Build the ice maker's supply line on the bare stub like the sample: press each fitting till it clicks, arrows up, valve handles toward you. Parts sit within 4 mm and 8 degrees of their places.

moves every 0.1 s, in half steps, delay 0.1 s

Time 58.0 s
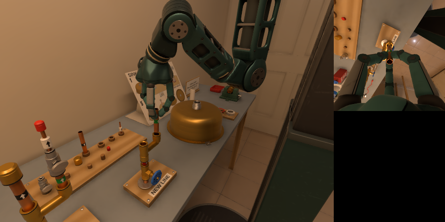C526 R492554358500600498575499434009t500488652i511506652m488507652e557528372

R502524502500500502500
R504524504498500502500
R505526506496500502500
R505524508494500505500t500518490i476486483m524487483
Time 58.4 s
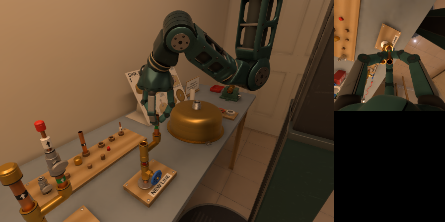C526 R492559358499600498575499434009t500488652i511506652m488507652e560528374

R505524508t500514493i480489488m519489488
R504520504496500502500t500515492i479488486m520489487
R502524502t500517491i477487484m523487485
R500526500t500520488i474485481m525486482
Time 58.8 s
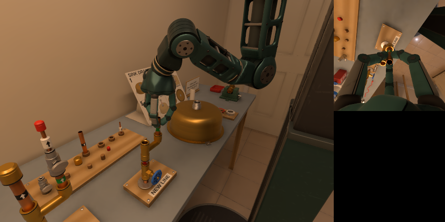C526 R493561360496600495575499434009t500488652i511506652m488507651e565527376

R500526498500500498500i473485480m526485482
Rt500520488
hold
R495514492504500496500
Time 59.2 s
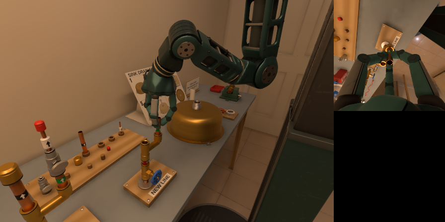C526 R493562360495600494575500434009t500489651i511506651m488507651e566527376

R493504489505500493500
R490498487507498493500
R490496485507498493500
hold
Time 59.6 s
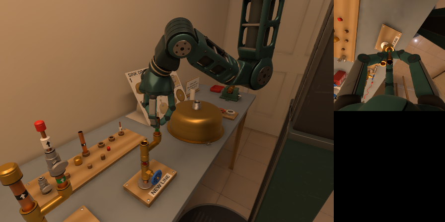C526 R492561359499600498575500434009t500489651i511506652m488507651e562527375

R497500494
hold
hold
Rt500511495i485492492m514492492
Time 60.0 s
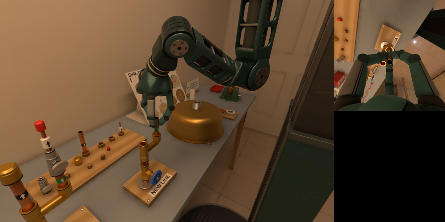C526 R492561358500600499575500434009t500488651i511506652m488507651e560528374

R498500498t500500499i499500500m501500500
R500498498t500499500i501500500m499500500
R500496498t500499500i501501500m499501500
R500492498t500499499i501501499m499501499
R498486498t500498499i502501499m498501499
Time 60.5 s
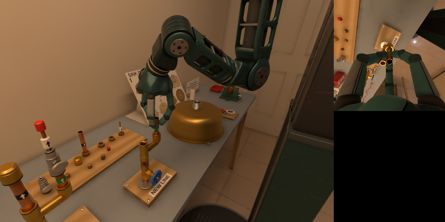C526 R492560358500600499575499434014t500486652i513508653m486508652e560528374

R500476500t500490500i508505499m493504500
R498468500t500487501i510506500m491505501
R485462506502498500500t500490501
R463462512502494500500
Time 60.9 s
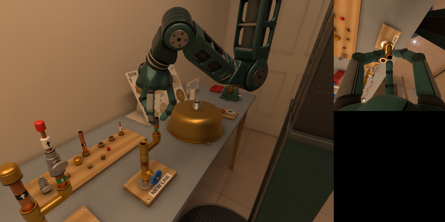C526 R492556358500600499575500434028t500477652i519511652m481511652e558528373

R436474521500490500500
R415492528500486500500
R403508531500484500500
R399518532500482500500
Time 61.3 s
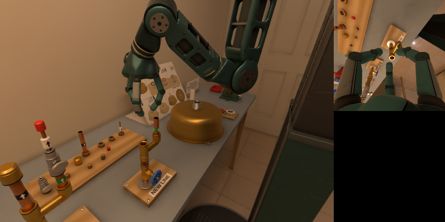C526 R480550362500600500579500439038t500473652i524514652m477513652e547528369

R399526532500482502500
R399530530500484502500
R401534529500484502500
R401538529500484502500
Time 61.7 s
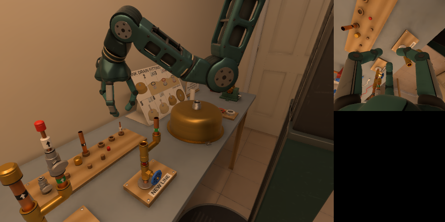C526 R460555368501600500586499449038t500473652i524514652m477514652e533526367

R402542527500484502500
R402544527500484502500
R404546527500484504500
R408548526500486504500
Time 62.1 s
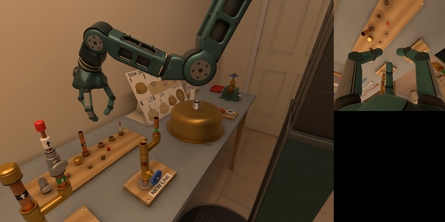C526 R440563374501600500591499460038t500473652i524514652m477514652e519522369

R420550521500488502500
R432548518500488502500
R453544511
R474534505500496502500
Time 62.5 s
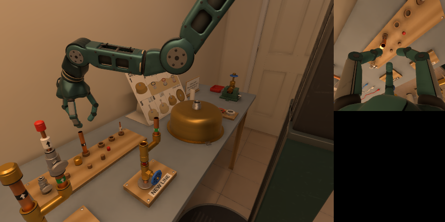C526 R423573379501600500595499468038t500473652i524514652m477514652e505514371

R490522501500498502500
R496510500
hold
hold
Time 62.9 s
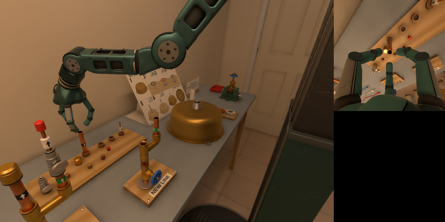C526 R419578380500600500595500470038t500473652i524514652m477514652e501512372

hold
R500522498t500504500i496498500m504498500
R502542500
R502550500498498500500t500504500m504498500
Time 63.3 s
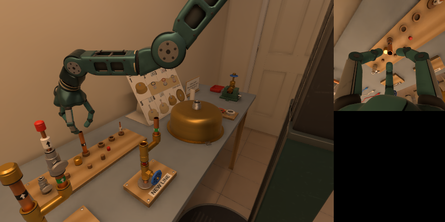C526 R419581380500600500595500470034t500475652i523513652m478513652e501512372

R500544500t500504500i496498500m504498500
R500534500t500504500i496498500m504498500
R500522500t500504500m504498500
R502512500t500504500i496498500m504497500
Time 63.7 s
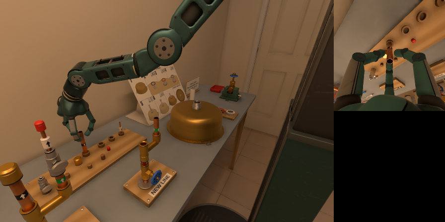C526 R419589380500600499596500471024t500480652i518510652m483510652e499510372

R500504500t500504500i496498500m504497500
Rt500504500i496498500m504497500
Rt500504500i496498500m505497500
Rt500504500i496498500m505497500
